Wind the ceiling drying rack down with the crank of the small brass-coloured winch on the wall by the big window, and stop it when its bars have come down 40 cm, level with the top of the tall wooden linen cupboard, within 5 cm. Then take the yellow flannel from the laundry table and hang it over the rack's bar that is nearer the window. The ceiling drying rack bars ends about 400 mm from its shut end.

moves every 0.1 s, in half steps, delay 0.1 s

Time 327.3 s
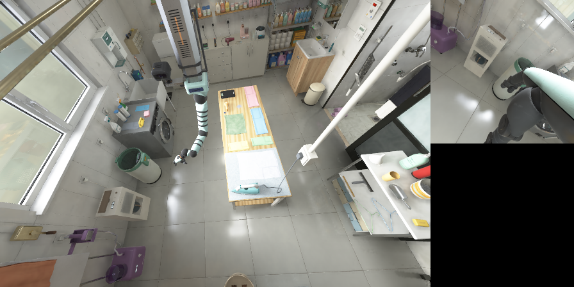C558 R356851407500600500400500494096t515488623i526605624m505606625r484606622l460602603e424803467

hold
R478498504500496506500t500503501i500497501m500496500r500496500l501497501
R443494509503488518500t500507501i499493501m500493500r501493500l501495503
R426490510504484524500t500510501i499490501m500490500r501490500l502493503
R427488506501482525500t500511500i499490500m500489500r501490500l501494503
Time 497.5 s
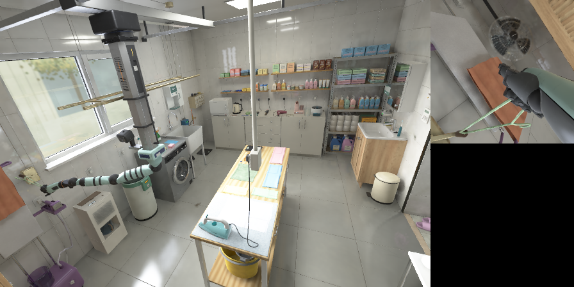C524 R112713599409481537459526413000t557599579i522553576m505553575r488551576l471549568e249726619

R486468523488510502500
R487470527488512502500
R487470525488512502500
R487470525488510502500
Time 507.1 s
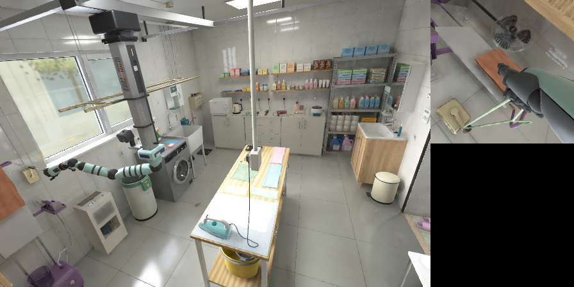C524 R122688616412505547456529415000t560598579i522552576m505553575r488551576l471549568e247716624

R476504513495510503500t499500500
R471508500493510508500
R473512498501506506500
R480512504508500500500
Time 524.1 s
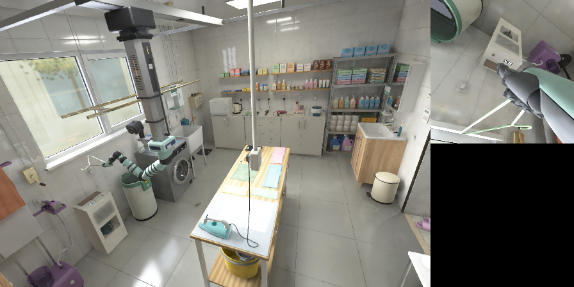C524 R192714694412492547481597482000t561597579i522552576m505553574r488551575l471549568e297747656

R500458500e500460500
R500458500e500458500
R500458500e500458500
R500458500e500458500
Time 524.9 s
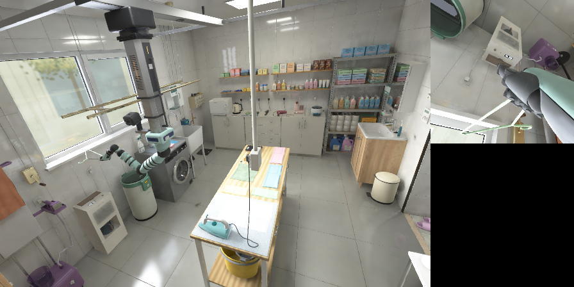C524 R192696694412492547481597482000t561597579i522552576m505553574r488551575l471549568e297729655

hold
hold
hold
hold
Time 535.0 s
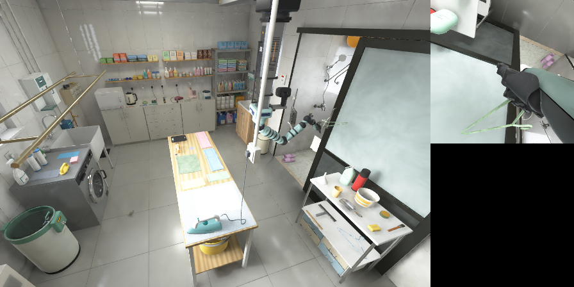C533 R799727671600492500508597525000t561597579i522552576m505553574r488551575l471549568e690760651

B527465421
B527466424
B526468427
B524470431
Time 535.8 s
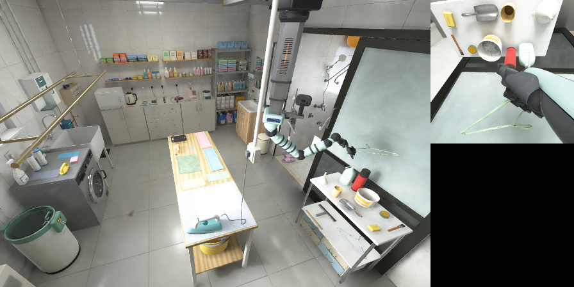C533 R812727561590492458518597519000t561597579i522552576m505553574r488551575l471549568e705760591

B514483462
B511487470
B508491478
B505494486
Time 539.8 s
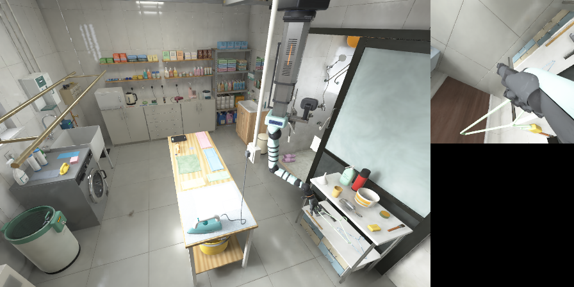C533 R721838494536508407523596518000t561597579i522552576m505553574r488551575l471549568e644798597

R436558527498506504500
R435556528499506502500
R433554532499506502500
R432552534498506504500
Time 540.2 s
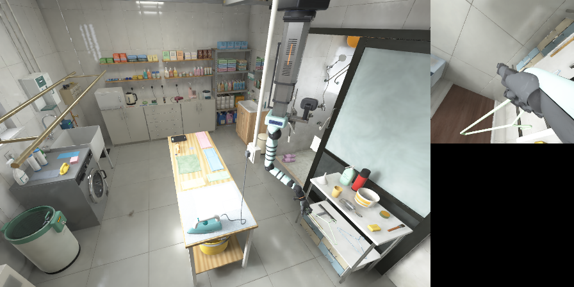C533 R706851501531508405522596516000t561597579i522552576m505553574r488551575l471549568e635799605

R431550535500506504500
R432548538500506504500
R432544541498506504500
R432542543498506504500
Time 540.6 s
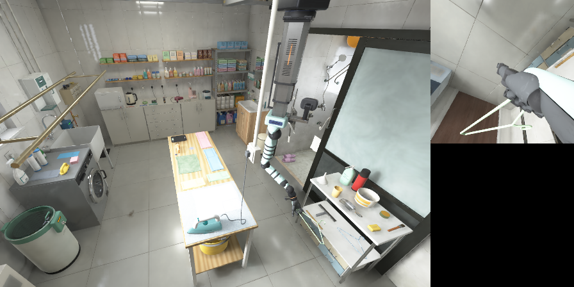C533 R691862509527509404519597514000t561597579i522552576m505553574r488551575l471549568e627798614

R431540544498506504500
R437536541498504504500
R461522526
hold
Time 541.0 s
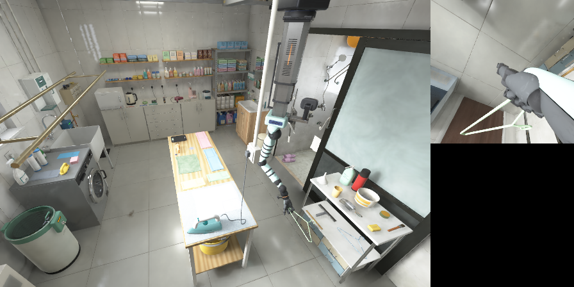C533 R678869518524509403517598513000t561597579i522552576m505553574r488551575l471549568e621796621

hold
hold
hold
R500502500
R500506500e500506500
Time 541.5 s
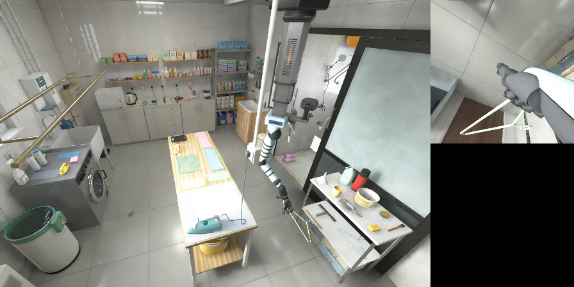C533 R678869518524508403517598513000t561597579i522552576m505553574r488551575l471549568e621796621

R500514500e500516500
R500522500e500524500
R500528500e500530500
R500534500e500536500
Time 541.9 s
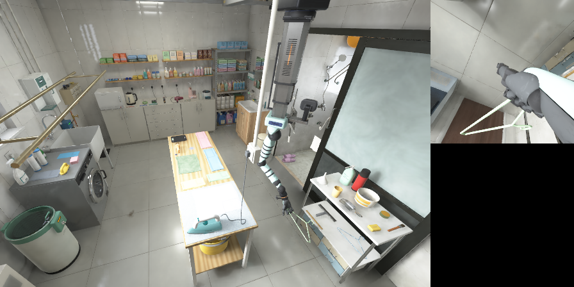C533 R678873518524508403517598513000t561597579i522552576m505553574r488551575l471549568e621801621

R500540500e500540500
R500548500e502542496
R500550500e505542496
R500544500e501540498
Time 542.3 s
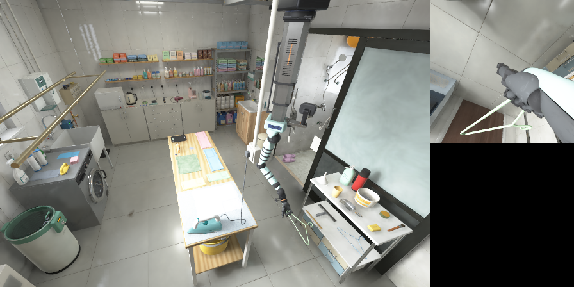C533 R678883518524508403517598513000t561597579i522552576m505553574r488551575l471549568e622810620

R500540500e500540500
R500540500e500540500
R500540500e500540500
R500538500e500540500
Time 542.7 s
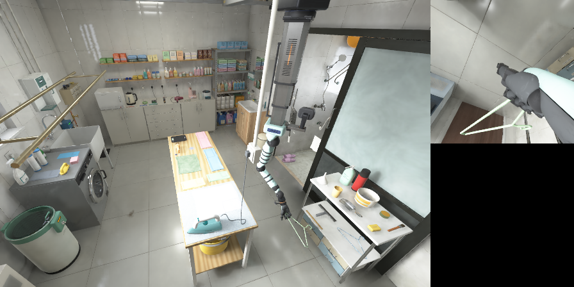C533 R678892518524508403517598513000t561597579i522552576m505553574r488551575l471549568e622819620

R500538500e500540500
R500538500e500540500
R500540500e500540500
R500540500e500540500
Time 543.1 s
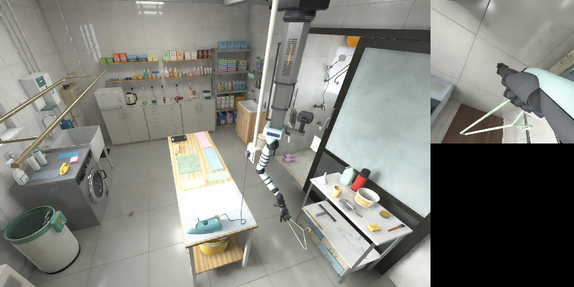C533 R678901518524508403517598513000t561597579i522552576m505553574r488551575l471549568e622828620

R500538500e500540500
R500538500e500540500
R500542500e500540500
R500540500e500540500
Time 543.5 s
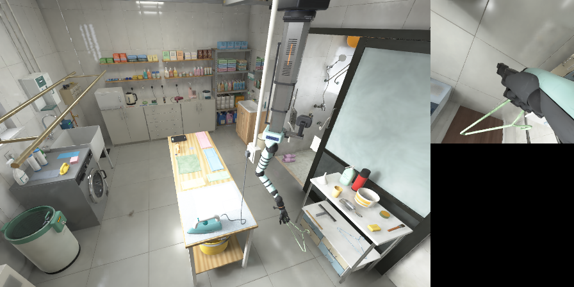C533 R678910518524508403517598513000t561597579i522552576m505553574r488551575l471549568e622837620

R500538500e500540500
R500540500e500540500
R500540500e500540500
R500538500e500540500
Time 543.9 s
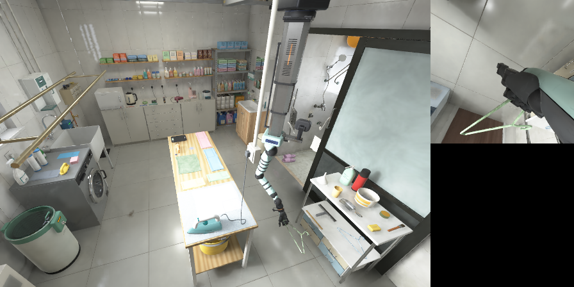C533 R678919518524508403517598513000t561597579i522552576m505553574r488551575l471549568e622846620

R500540500e500540500
R500540500e500540500
R500538500e500540500
R500540500e500540500
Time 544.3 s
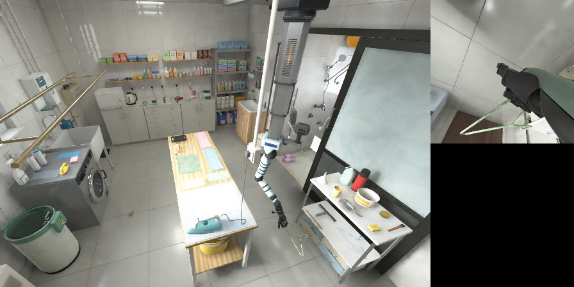C533 R678928518524508403517598513000t561597579i522552576m505553574r488551575l471549568e622855620

R500540500e500540500
R500538500e500540500
R500538500e500540500
R500540500e500540500
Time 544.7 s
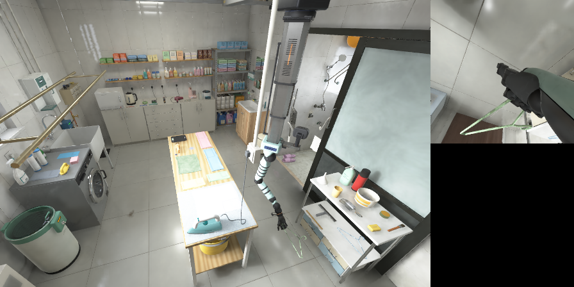C533 R678937518524508403517598513000t561597579i522552576m505553574r488551575l471549568e622864620

R500542500e500540500
R500540500e500540500
R500538500e500540500
R500536500e499540502
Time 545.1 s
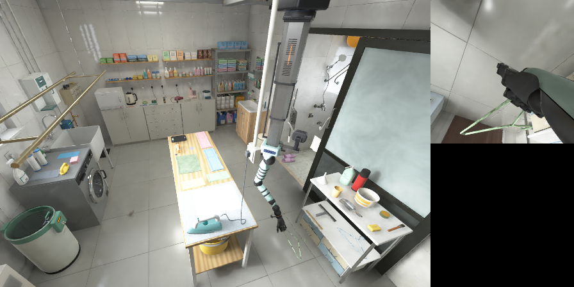C533 R678946518524508403517598513000t561597579i522552576m505553574r488551575l471549568e622873620

R500532500e496540503
R500526500e495536504
R500520500e498526504
R500512500e500512500
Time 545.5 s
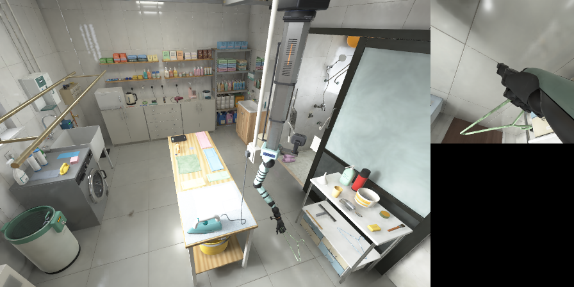C533 R678952518524508403517598513000t561597579i522552576m505553574r488551575l471549568e621880621

hold
hold
hold
hold
B503500500
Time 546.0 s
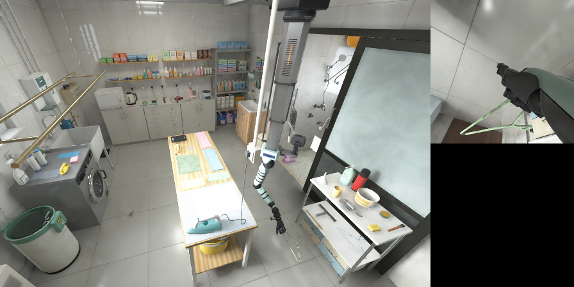C533 R678953518524508403517598513000t561597579i522552576m505553574r488551575l471549568e621881621

B512501501
B524503502
B536504503
B545504503
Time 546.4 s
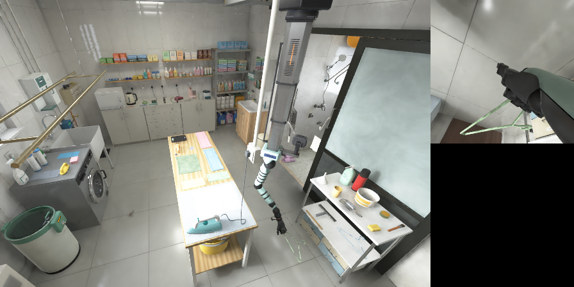C533 R687953515525509403517598513000t561597579i522552576m505553574r488551575l471549568e630881617

B553505503
B558505504
B562506504
B563506504
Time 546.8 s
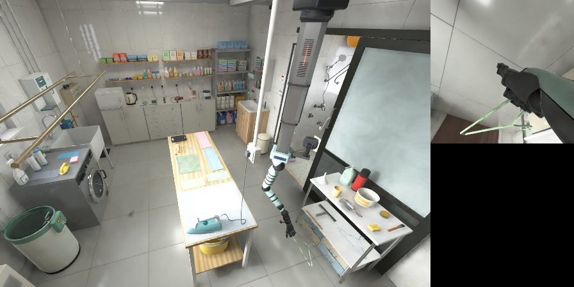C533 R708953507526508404517598513000t561597579i522552576m505553574r488551575l471549568e653881607

B562506504
B558505504
B552505504
B544504503
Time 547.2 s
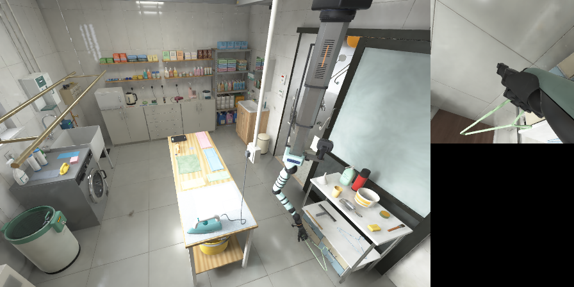C533 R735953497527508404517598513000t561597579i522552576m505553574r488551575l471549568e678881597

B535503503
B525502502
B512502501
hold
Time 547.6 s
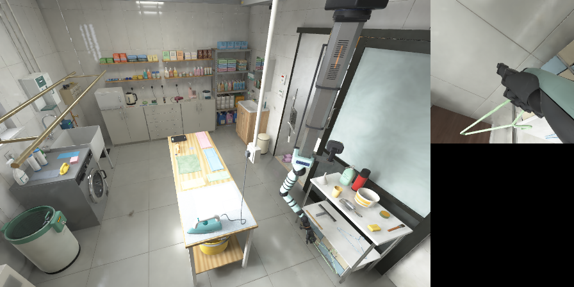C533 R749953492527508404517598513000t561597579i522552576m505553574r488551575l471549568e688881593

hold
hold
R504500497500500500500
hold
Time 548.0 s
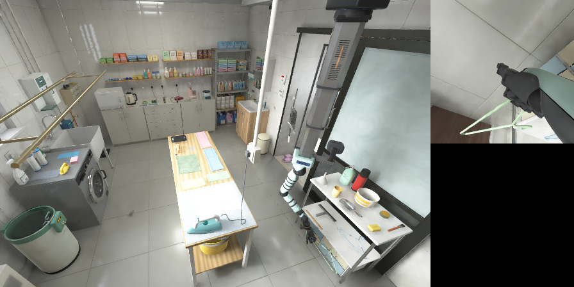C533 R748953492527509404517598514000t561597579i522552576m505553574r488551575l471549568e688881593

hold
hold
hold
hold
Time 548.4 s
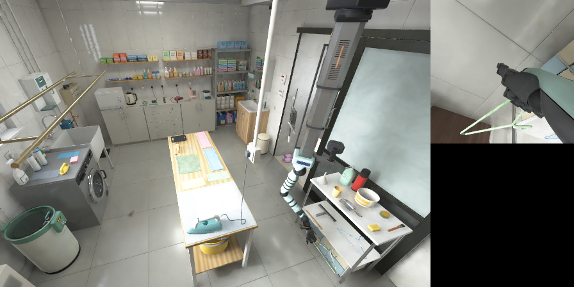C533 R748954493527509404517598514000t561597579i522552576m505553574r488551575l471549568e688881593

R525504516500490500500
R550510534500482500500
R558512540500480500500
R559512539500478500500
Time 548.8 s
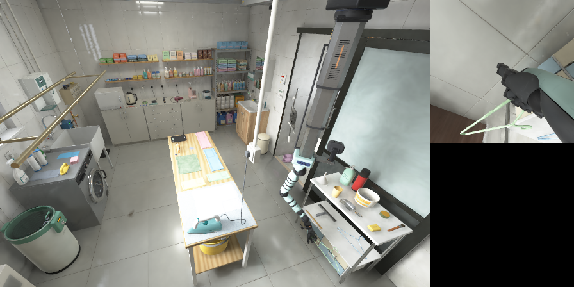C533 R756955497535509407515598515000t561597579i522552576m505553574r488551575l471549568e687881591

R558510531500478500500
R562508524501476498500
R566508517501474498500
R566506508500472500500
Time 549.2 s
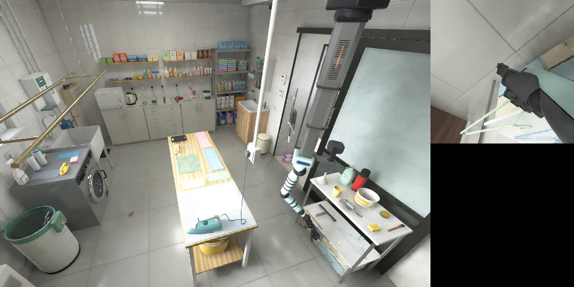C533 R770957504551509415513598518000t561597579i522552576m505553574r488551575l471549568e690882588

R564506500500474500500
R556510496500476500500
R542516498500482500500
R526520498502488501500
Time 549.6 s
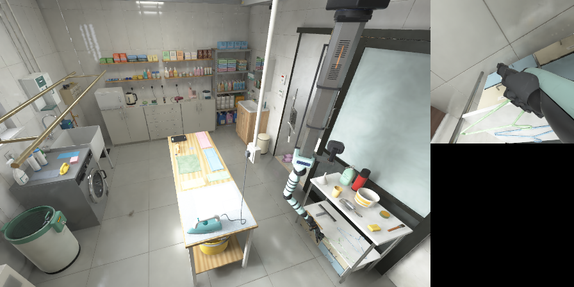C533 R784959504566508425509598519000t561597579i522552576m505553574r488551575l471549568e697883583

R513526498
R502530496500498500500
R502530496
R501530498
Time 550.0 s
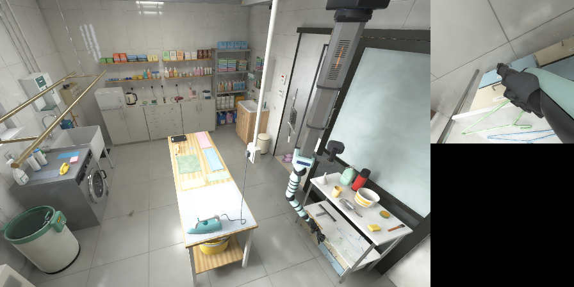C533 R787965504569509428508598520000t561597579i522552576m505553574r488551575l471549568e702883579

R501518498
hold
hold
R499500502494500506500
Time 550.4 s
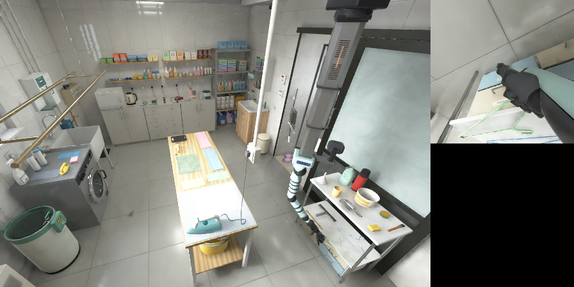C533 R787968504569509428508598520000t561597579i522552576m505553574r488551575l471549568e703883578

R499498502490500510500t501500501i500500501m500500503r500500502l500500501
R501498503489502512500t503499501i500502505m500503506r500501505l500500503
R499498502487502511500t503499501i500501507m500504512r500502507l500500504
R500498500487500511500i500502506m500503508r500502506
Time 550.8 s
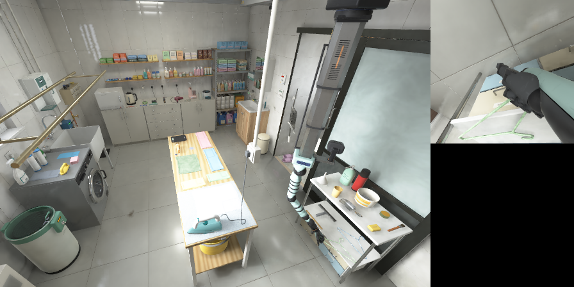C533 R787968504568509427501599513000t563597580i522554579m505554578r488551579l471549570e704883578

R499498502487500511500t501499500i500502503m500503509r500502503l500501500
R498496504488502505500i500505507m500506509r500504506l500502504
R497494505492502498500i500505505m500506509r500502503l500501502
R495494504492500493500i500507508m500511513r500505507l499504506
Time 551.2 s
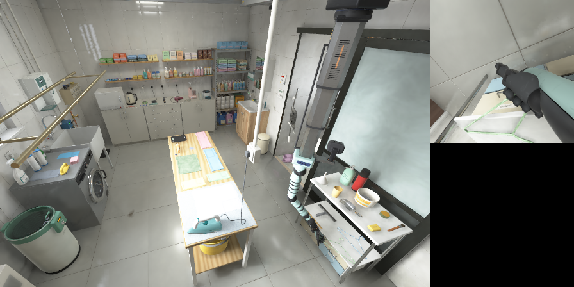C533 R786967505567506426496600504000t564596580i522557587m505559591r488554586l471550574e704883578

R496492503493500492500i500506506m500508509r500502504l500502503
R495492504493500492500i501512510m500514511r500507507l499505508
R495492504491500491500i501510508m500511507r500506507l499504505
R495496504494500494500i501508505r500506506
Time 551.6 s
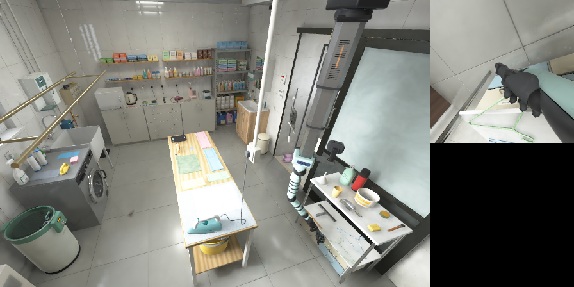C533 R785965505567498426502600498000t564595580i523568598m505572604r487560593l470554581e703883578

Ri500499500m500503502r500504504
Rr500501501
Rm500498499r500499499l500499499
Ri500498499
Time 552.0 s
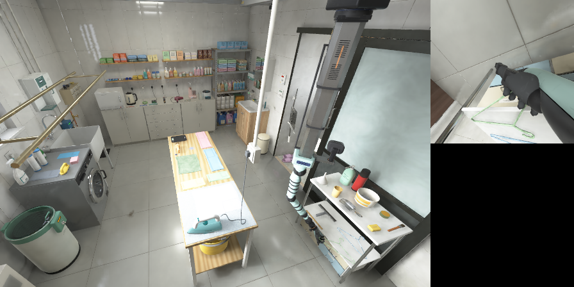C533 R785965506567495426503600497000t564595580i523570599m505577608r487564598l469556582e703883578

R499496502496500495500i500499499m500497498r500499500l500499500
R498494504490500493500i500502501m500499500r500504503l499504504
R497494505490500490500i500506503m500503502r499509506l499507505
R494494506490500490500i500503502m500500501r500505503l499505504
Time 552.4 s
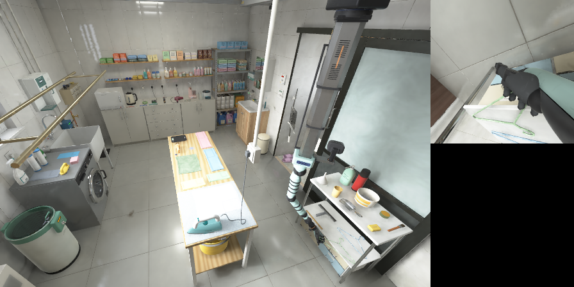C533 R785964506567489427507599492000t564595580i523570599m505574606r487565599l469557584e703883578

R492494507490500490500i501509505m500509504r499511505l498509506
R491496509488500489500r499509504
R493498510488500489500
R493496508488500489500
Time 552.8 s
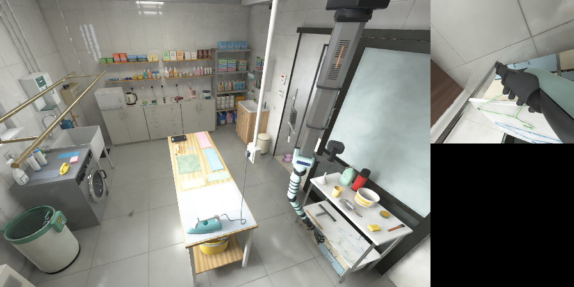C533 R783962508566477428515597483000t564595580i524579605m505583611r486577605l467567591e706883577

R495496504492500493500i500501500
R499498502
hold
hold
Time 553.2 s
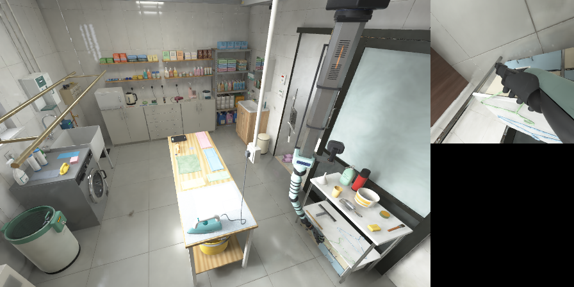C533 R782961509565472429519596479000t564595580i524580605m505584611r486579605l467568591e708883577

hold
Rt507491506i500503506m500501501r500500501
Rt512463524i501510516m500504504r500502504l500502503
Rt495432540i501519519m500514511r499512512l498510511
Rt457412539i502522511m500516512r498521514l495523514
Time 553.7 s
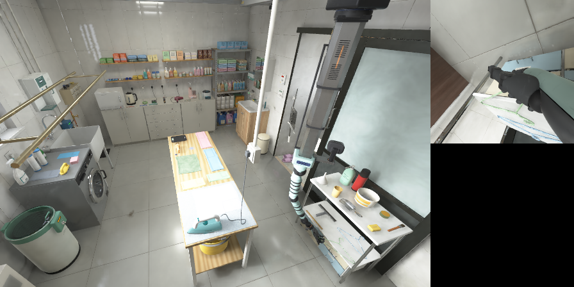C533 R782961509565472429519596479014t575563602i525593621m505589616r486583611l467571596e708883577

Rt443427522i501513503m500516509r498519510l494530507
Rt460459505r499515504
Rt484480496m500505501l498508499
Rt491492497
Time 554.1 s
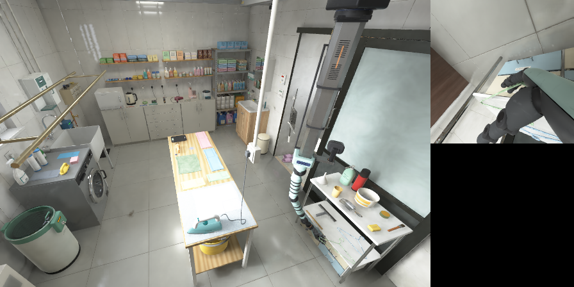C533 R782961509565472429519596479096t522491624i526606624m505606625r484606621l461601604e708883577

hold
Rl500501500
hold
Rl500502499
hold
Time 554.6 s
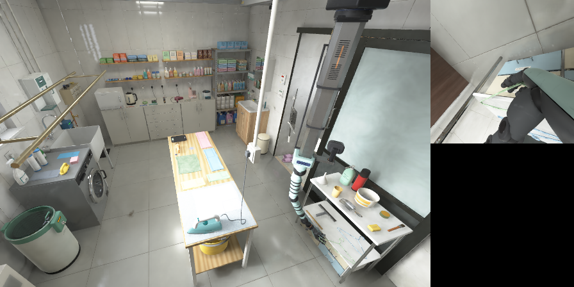C533 R782961509565472429519596479096t515488623i526606624m505606625r484606621l460601603e708883577

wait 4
R493500505505500503500
R488500509511500508500
R487504507514500512500
R497508501513500514500
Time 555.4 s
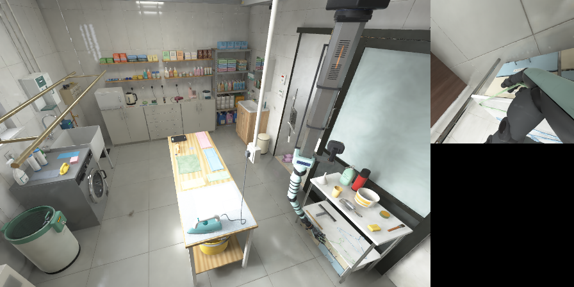C533 R781962510566479428515598484096t515488623i526606624m505606625r484606621l460601604e701883579

R501506503513498514500
R494506511512500511500
R476506523510500507500
R469504533506500506500
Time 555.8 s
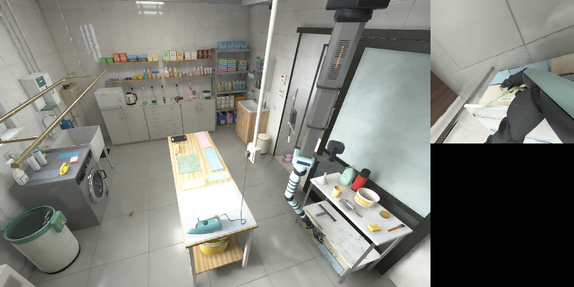C533 R779964512567492426506600494096t515488623i526606624m505606625r484606622l460601604e695882582

R464502537504500505500
R463498535
R456492515498506499500
R452488492496512495500
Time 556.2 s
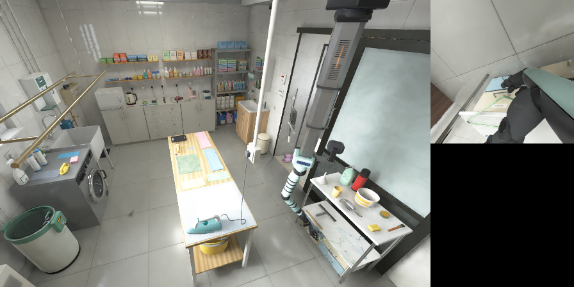C533 R771964519567495426503600497096t515488623i526606624m505606625r484606622l460601604e685881582

R451484481496514495500
R452484479495516497500
R460486476495514497500
R475490471497510496500
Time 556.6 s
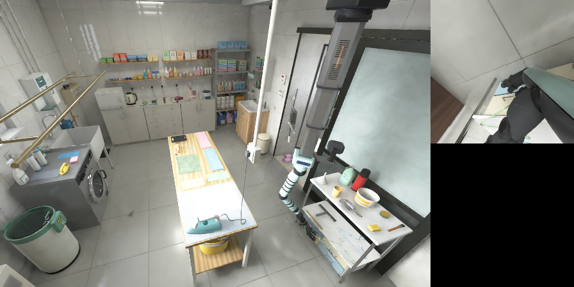C533 R760961516558491419505600493096t515488623i526606624m505606625r484606622l460601604e681880583

R496494461
R511498454498502499500
R521498448
R522498446
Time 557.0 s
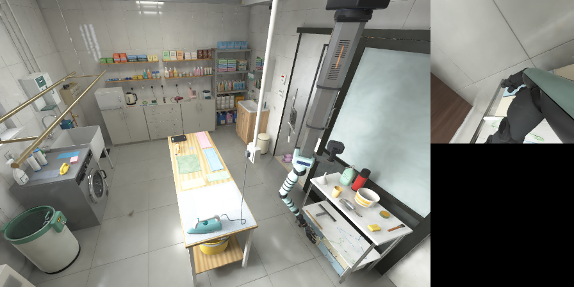C533 R759959506555489417506599491096t515488623i526606624m505606625r484606622l460601604e687881588

R520500450
R523500458
R530500478
R536500497
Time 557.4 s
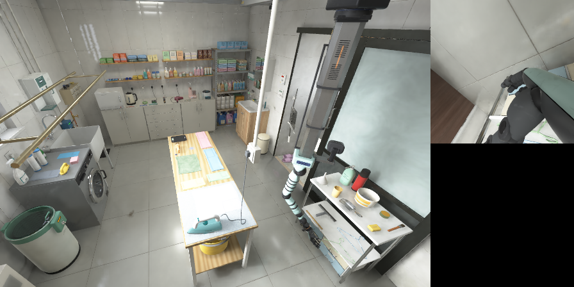C533 R764959496555489417506599491096t515488622i526606624m505606625r484606622l460601604e695882585

R536500508
R534500514
R531500519
R526500523
